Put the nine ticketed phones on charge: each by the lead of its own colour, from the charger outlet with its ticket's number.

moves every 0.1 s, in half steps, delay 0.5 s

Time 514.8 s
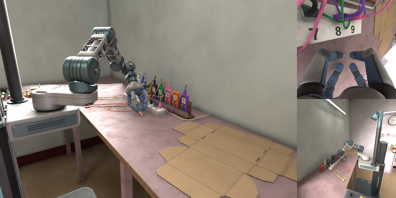C517 R486590510530576442463454419031t500475657i525500657m500526657r474500657e441495504

R500502500
R500504500
R500510500
R500514500
R500516500
R500514500
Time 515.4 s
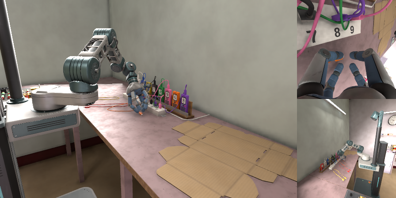C517 R486590510530575441461453420031t500475657i525500657m500526657r474500657e442496506

R500510500
R500512500
Rt500497501
Rr496500502
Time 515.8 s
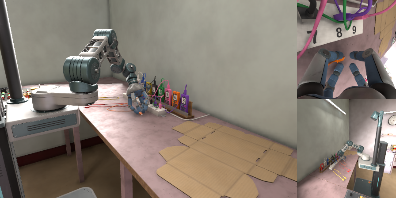C517 R486592510530575441461453421031t500475657i525500657m500526657r474500657e442497507

Rt500494502r495500503
Rt500494503r494500503
Rt500499502i496500500m500496500r499500503
Rt500500502i497500500r499500502
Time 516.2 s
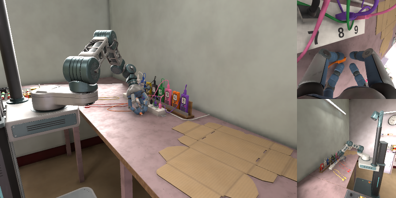C517 R486594510530575442461454420028t500478656i525500657m500526657r478500656e442498507

Rt500500501i495500498m500495498r502500499
Rt500500499i496500498m500496498r501500499
Rt500501500i495500499m500496499r502500500
Rr502500500
hold
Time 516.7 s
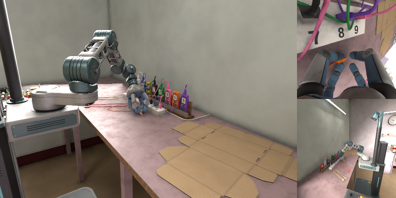C517 R486594510530576442461454420027t500478656i525500657m500525657r478500656e442498507

hold
R501502498
R501500498
R501494496
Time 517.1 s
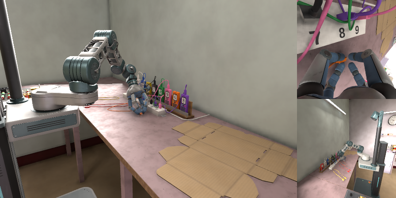C517 R486594510530576442461454420020t500481655i520500656m500520656r481500655e442499507

R501486496502500501500
R497474495505500504500i499500499m500499499r503500499
R493468496509498505500t500501500m500499500
R492468493511494505500
R489470495511486505500t500503501i499500502m500499502r501500502
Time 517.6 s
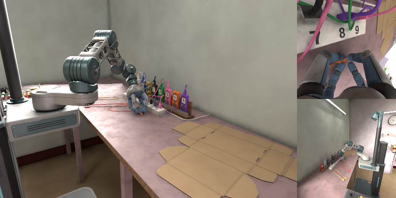C517 R486594510530576442461454420018t500481656i517500656m500518656r481500656e442498507

R484476497508478507500i500500502
R481484501505470504500t500503501i499500502m500498501r501500502
R480490502503464503500t500502499i498500499m500498499r502500499
R482494505503464503500t500501500i499500500m500498500r501500500
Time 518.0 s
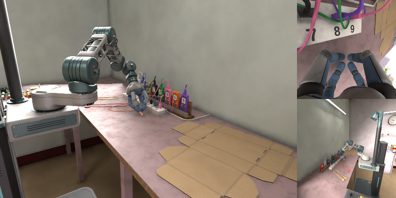C517 R486589509529578445463456418017t500481656i517500655m500518656r483500656e442494503

R489498503501478502500r501500500
Ri500500501
hold
hold
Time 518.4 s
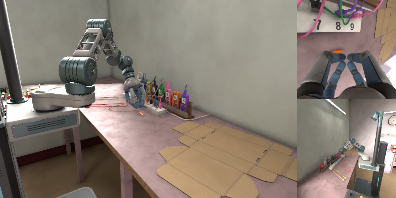C517 R483584509534582454477460411014t500484658i516500657m500517657r484500657e438486493

R502502501498504499500t500496500i504500500m500504500r496500500
R504506501497508497500t500495500i505500500m500505500r495500500
R510510501495516494500
R515514500493522494500
